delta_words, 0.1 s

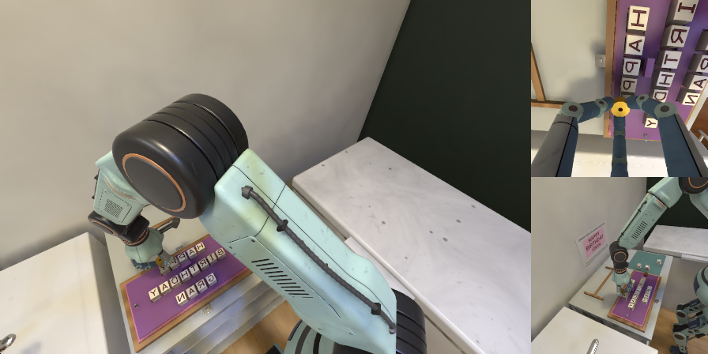R -316 646 267, 0 100 1, 18 1 -98, 20, tips 0 -18 146, 17 9 146, -15 8 146. Base. Camera 1544, 0 73 68, 100 0 0

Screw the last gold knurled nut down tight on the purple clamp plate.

R left 18 near 50 tipnear 1 ccw 24 close 15t500515493i480488488m521490488
